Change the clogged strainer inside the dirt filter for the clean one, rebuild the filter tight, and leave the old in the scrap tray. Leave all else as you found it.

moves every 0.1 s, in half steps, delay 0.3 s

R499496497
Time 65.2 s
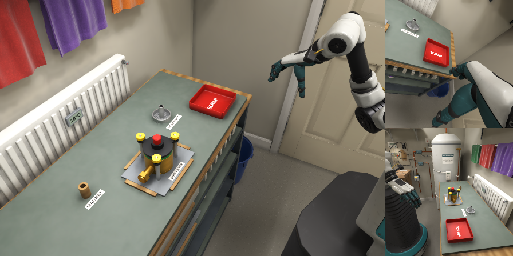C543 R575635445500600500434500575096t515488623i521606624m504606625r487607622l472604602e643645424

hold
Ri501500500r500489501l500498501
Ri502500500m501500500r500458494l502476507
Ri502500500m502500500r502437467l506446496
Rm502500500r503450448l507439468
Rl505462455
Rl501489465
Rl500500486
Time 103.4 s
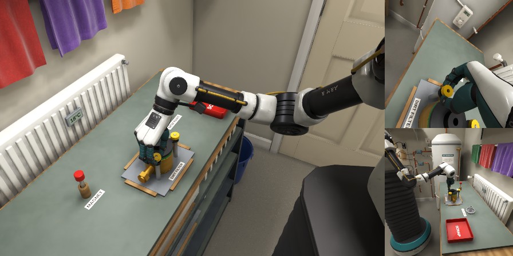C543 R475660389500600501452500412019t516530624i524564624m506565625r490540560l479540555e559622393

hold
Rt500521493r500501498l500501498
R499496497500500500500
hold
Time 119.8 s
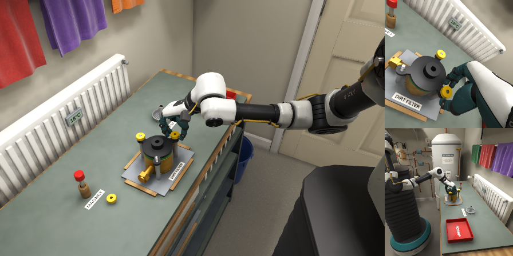C543 R487660413500600500411500546025t515527625i524567625m506568625r490540566l479539560e589625397

R498498499501458498500t501514496i499494498m500495498r500500497l500500497
R501498498500432500500t502522493i498490497m499492497
R500496500500416500500r500500497l501500497
R500496500500414500500i499490497m500491497r500500497l501501498
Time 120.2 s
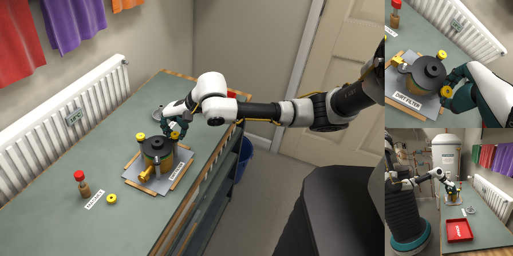C543 R487660413500600500408500539021t515528624i524564625m506565625r490540566l479539559e590622401

R498496499500414500500t500519494r500500497l501501498
R498494499500418500500r500500497l500500498
R498490499499444502500r500500497l500500498
R498488499499474502500
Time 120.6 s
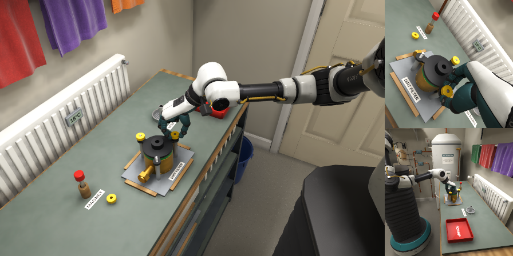C543 R488660413500600501401500485019t516531624i524564625m506565625r490540561l479540556e590608414

R498486499t500520493r500501498l500501498
hold
R497488496500500500500
Rr499501499l500501499
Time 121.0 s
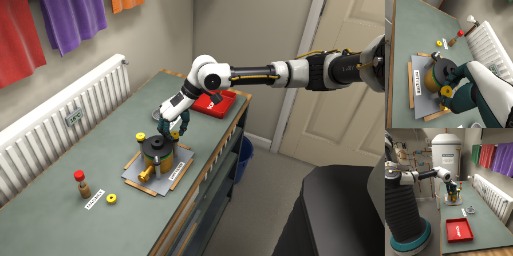C543 R488660413500600500411500455019t516530624i524563625m507565625r491540559l479540553e588605417

hold
Rt499511497i499495499m500495498
Rt500501500i500499500m500499500r501499501l500499500
R499490497500506500500t500498500i500502500m500502500
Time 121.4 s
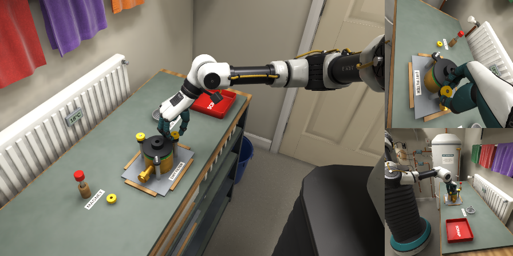C543 R488660413500600500411500455019t516530624i524563625m507565625r490541557l478542552e587605417

R499492497500514500500t500497500i500504500m500504500
R501498498500532500500t499496499i500506500m500506500r500500502l500500502
R501502498500556500500t499495499m500504500r499499502l500500503
R502504497500574500500t499497500r499501504l500499503
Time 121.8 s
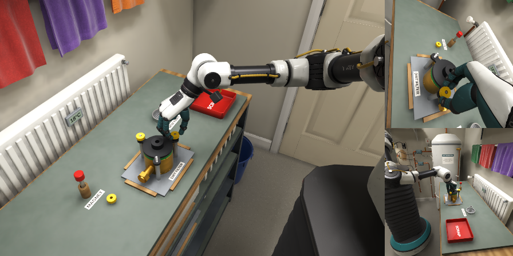C543 R487659413500600500408500461026t516526625i524566625m507568625r491540558l478541552e588604417

R500504496500586500500r500500504l501498503
R500504496500596500500i499501500r500499503l501498503
R499502497500596500500r500499503l501499503
R499500497502568501500
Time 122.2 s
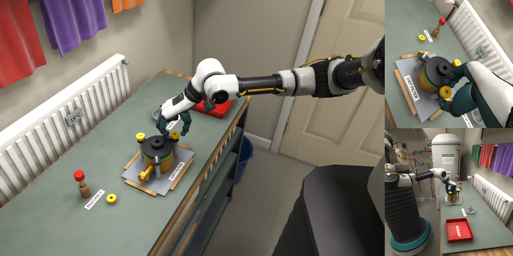C543 R487660413500600500401500510033t515522624i524570625m507571625r490540562l478539556e592612411

Rr500500502
Rr500501501l500500501
R501500498501500498500r500501501
R501498498l500500501
